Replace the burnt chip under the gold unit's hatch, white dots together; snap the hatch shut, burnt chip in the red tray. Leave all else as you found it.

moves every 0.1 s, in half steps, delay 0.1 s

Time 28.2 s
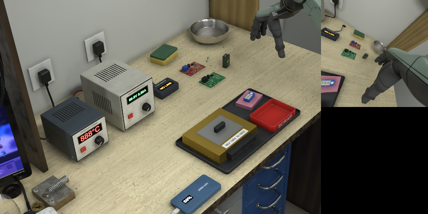C536 R572720624500600500452500588115t519487648i527625649m505626650r484626645e633697534

hold
Rm500498500
Ri497500500m500477498r500488501
Ri495500500m501448482r500451492
Ri493500499m502435455r502430465
Rm502453449r503440438
Rm502479464r504471444
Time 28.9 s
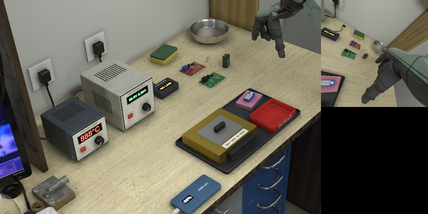C536 R572720624500600500452500588087t519487648i521622649m506563619r484563625e633697534

Rm501495486r501494469
Rm500498492
Ri500501500m500500494r500500498
R496500491t500503501i500497500
R486500479500498500500t500507501i500494500
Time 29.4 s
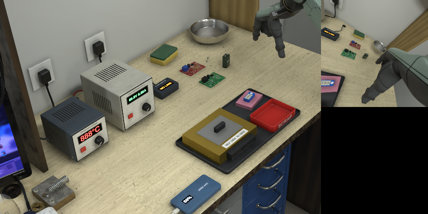C536 R572720624500600500452500588081t520487648i520621650m508552590r487548580e633697534

R474500460t500510501i500491500
R462500439500496500500t500511500i500490500
R453500424500494500500t500510500i500490500
R448500419500494500500t500510500i500489500
R448500417500494500500t500511500i500489500
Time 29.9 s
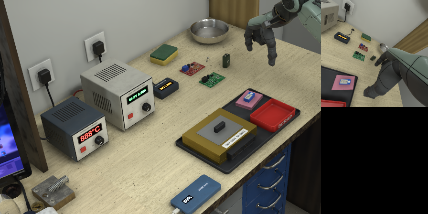C536 R562720609500600500449500586058t520502649i520606650m508553590r487548580e634698528

R448502417498494502500t500512500i500489500
R448504417498494502500t500511500i500489500
R446502417500494500500t500510500i500489500
R446504417500494500500t500510500i500489500
R448506417498494502500t500510500i500489500
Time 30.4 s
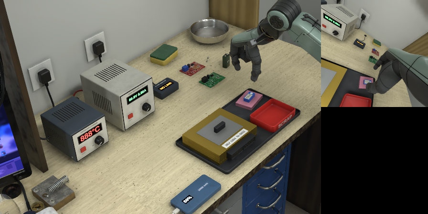C536 R547720586500600501445499583033t520518649i520589650m508552590r487548580e635698523

R448506417498494502500t500510500i500495500
R448508417498494500500t500510500i500495500
R448512417498494500500t500504499i501492499m500500499r500500499
R446514419498494502500t502520494i504475492m500500497r500500497
R452520428t500501500i499500500m500500501r500500499
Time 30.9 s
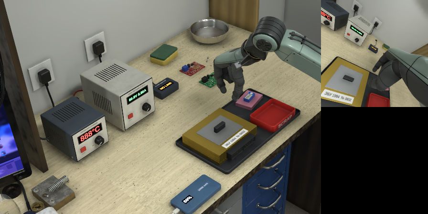C536 R533723563500600501441500580014t520531648i521576650m508552589r487548580e632698521

R464526441500496500500t500501500i500502500m500500501
R477528462t500512497i501492497m500500499r500500499
R491528486498498502500t499497501i499506501m500500501r500500501
R498522498m500500501
hold
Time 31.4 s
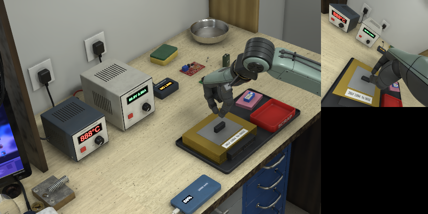C536 R526730552500600500439500579001t520541647i522570648m508552589r487548579e629698519

Rt500496501
hold
hold
R500502500
R500514498
R501526494
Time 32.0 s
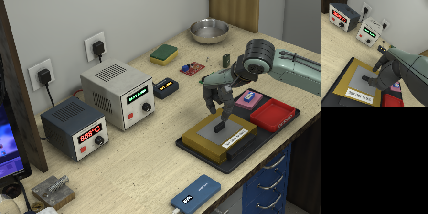C536 R526731552500600500439500579013t519534649i520578650m508553590r487548579e630698519

R501534494
R500536498
R500530500
R500520500
R500514500
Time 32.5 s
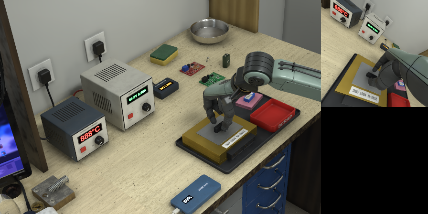C536 R526740551500600500439500579013t519534649i520578650m508553590r487548579e632698519

R500512500
R500508500
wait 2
R500504500t500503500i500499500
R500500500t500505500i500497500
hold
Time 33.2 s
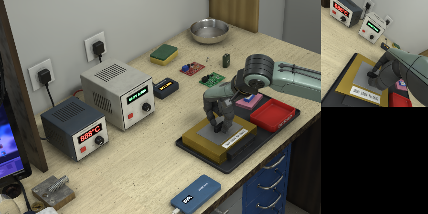C536 R526741551500600500439500579013t519534649i520578650m508553590r487548579e632698519

R500500500t500505500i500497500
Rt500504500i500496500
Rt500504500
Rt500505500i500496500
Rt500500499i500496500
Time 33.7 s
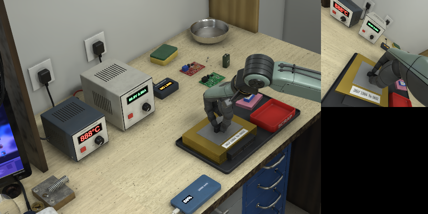C536 R526741551500600500439500579005t519539649i521573650m508553590r487548579e632698519

Rt500499500i500496501
Ri500496500
R500496500i500495500
R500494500i501493500
R500490500t501506498i501495498m500500499
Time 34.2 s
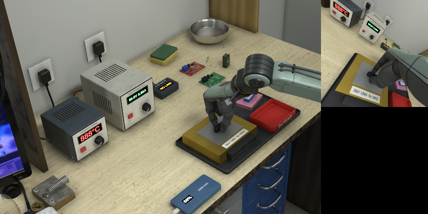C536 R526740551500600500439500579003t519539649i521569651m508553590r487548579e632698519

R500490500t502515495i503486494m500500497r500501498
Rt502524492i504478490m500499496r500500496
R500494500t502525491i504475489m500500496
Rm500500496r500500497
R500494500t503524491m500500496r500500497
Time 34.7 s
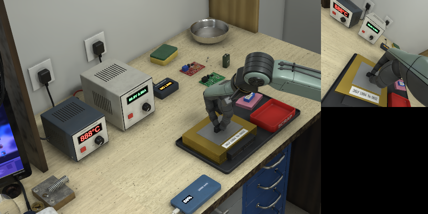C536 R526739551500600500439500579000t519542648i522566650m508552586r487548576e632698519

R498494500500498500500m500500496r500500497
R498492498m500500496r500500497
R498488498m500500496r500501497
hold
Rm500500497r500501497
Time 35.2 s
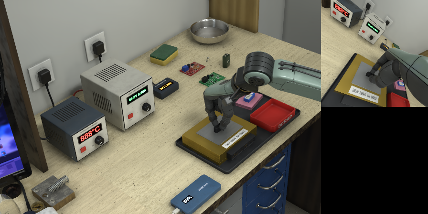C536 R526739551500600500438500579000t521542648i525566650m508552580r487549572e632698519

R500500500500500500500
Rm500501498r500501498
R498500498t503522492i501477490m500502498r500501498
R493488492t502520493i500480491r500502499
R481478486500498500500t503518494i501481492
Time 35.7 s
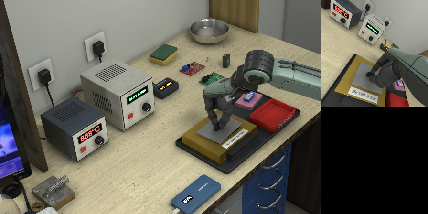C536 R526738551500600500438500579000t520542648i524566650m508553576r487550568e632698519

R455478470t503517495i503483493
R433484453500496500500t503516495
R418494443i503484494
R415504439500496500500t504516495
R413512438t503515495i502485494
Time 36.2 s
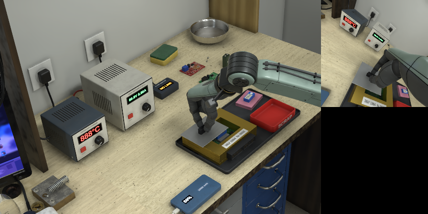C536 R512734541500600501436500577000t519542648i522567650m508554575r487552568e619696518

R417524441498496502500
R429540448498496502500
R445552459500496502500i503485495
R468552477t503514496
R489546494500498502500
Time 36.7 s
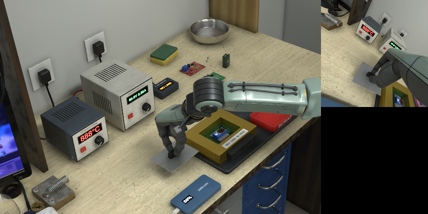C536 R491742526501600500434500575000t520542648i522567650m508554575r487552568e600689514

R500532500
R502518502
R502512500
hold
hold
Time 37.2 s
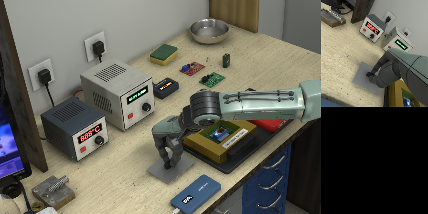C536 R490749525499600500433499574000t520541648i523566650m508554575r487552568e599688513

Rt501508498i500493497
R502510500t501500500i500500501
Rt500499500i500501500
R502508502
R502502502t500499500i500500499
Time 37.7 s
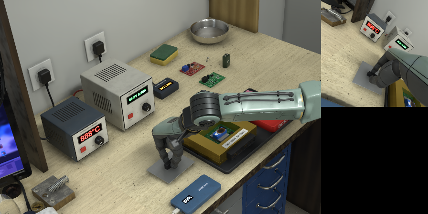C536 R490750525500600500433500574003t520540649i522568651m508554575r487552568e599689513

R502498500t500499500i500501500
R502484500t500495500i500505500m500500501r500500501
R502466500t500492500i499512499m500500502r500498505
R509450506t500494500i498510499m500499508r500497508
R521442515500502500500t500498500i498506500m500499506r500497508
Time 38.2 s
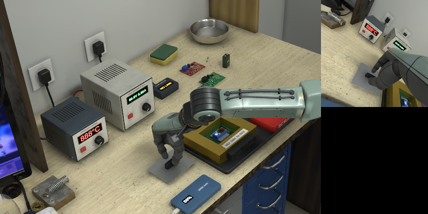C536 R490745526500600500433500574013t520533649i522576650m508554577r487551571e600689513

R546446533t500501500m500499509r500499506
R567456547500504498500m500500505r500500504
R578472556500504498500i500499500m500501504
R582484557500504498500m500500503
R585494559500504498500
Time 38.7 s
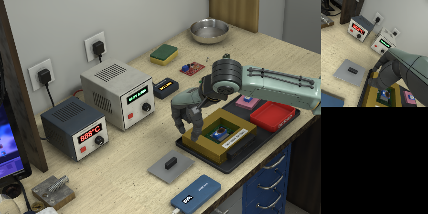C536 R506733536500600500435500576014t520533649i521579650m508553587r487549579e611694516

R583500559500504500500
R573508551500504500500m500500501
R561514542
R537518526500502498500
R514522511
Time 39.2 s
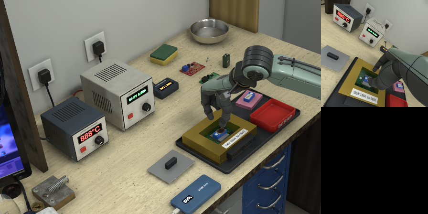C536 R525734550499600500437500578014t520533649i521579650m508553589r487549579e630698519

R503516503
hold
hold
hold
hold
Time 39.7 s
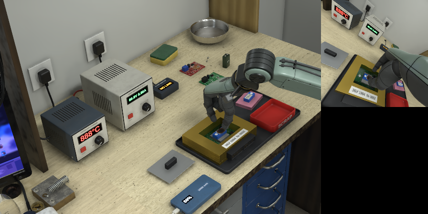C536 R526737551500600500438500578014t520533649i521579650m508553589r487549579e632698519

hold
R500516500
R500530500
R502534500
R500528500
R500522500
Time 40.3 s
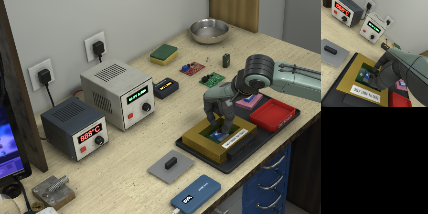C536 R526742551500600500438500578014t520533649i521579650m508553589r487549579e633698519

R500516500
hold
hold
R500500500
hold
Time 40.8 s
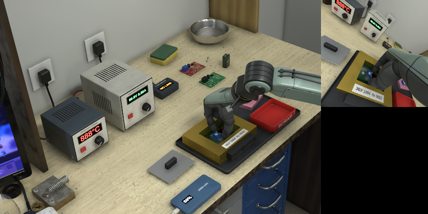C536 R526745551500600500438500578014t520533649i521579650m508553589r487549579e633698519

Rt500502500i500497500
Rt500505500i500494500
R500502500
Rt500505500i501494500
Rt499500500i500498500
Rt501508498i502490497m500500499r500500499
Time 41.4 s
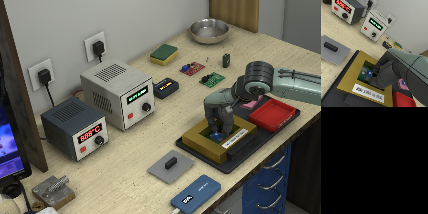C536 R526746551500600500438500578007t520537649i521574651m508553589r487549579e633698519

Rt502517494i503482493m500500496r500500496
Rt502524491i504476490
Ri504477491m500500496r500500497
Rm500500496r500500497
Rt503523492m500500496r500500497
R500496500m500500496r500500497
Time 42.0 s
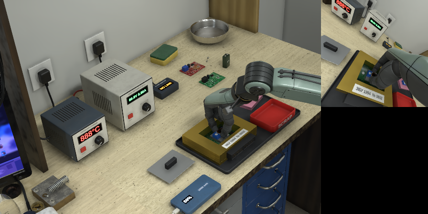C536 R526746551500600500438500578004t520539648i522572650m508553584r487549575e634698519

R500492500m500500496r500501497
R500488500
R500484500i503477491m500500497r500501497
hold
Rm500501497r500501498
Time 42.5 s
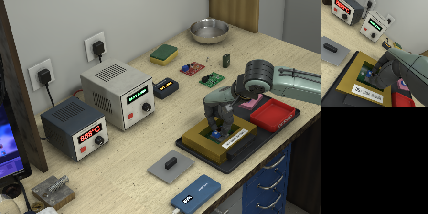C536 R526744551500600500438500578005t520539648i522572650m508553578r487550570e633698519

hold
hold
R500486500t503521493i504479492r499501499
R502472500t502518495i503482494
R509470504500506500500t502516495i503484494
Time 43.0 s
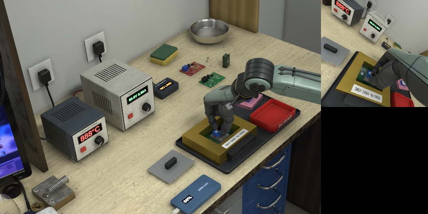C536 R526743551500600500438500578005t520539648i521572650m508554575r487551568e633698519

R522476511500512500500t502514496i502485495
R544480524500520500500t502513496i502486495
R566486535500526500500i502487496
R579494542500532498500t501512496
R586498545500536498500t501512497i502488497
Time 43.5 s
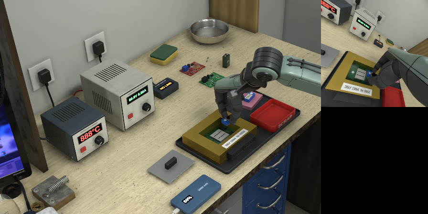C536 R535736555499600500449500586006t520539648i521572650m508554575r486552567e638699518

R586502545500536498500
R586508545500534498500t501511497
R584514545500534498500
R581520542502534498500
R560528534502528498500
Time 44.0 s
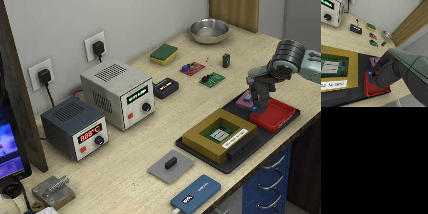C536 R559737568500600499480501598006t520539648i521572651m508554575r486552567e650699515

R538536521500522500500
R518540510500512498500
R505536503
R500526500
R500516500
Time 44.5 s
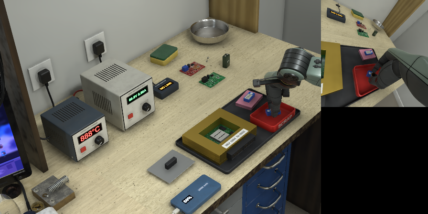C536 R569747573500600500497500600006t520539648i521572651m508554575r486552567e655698513

R498508500i501488496
hold
hold
Ri502489496
Rt501508498i501492497
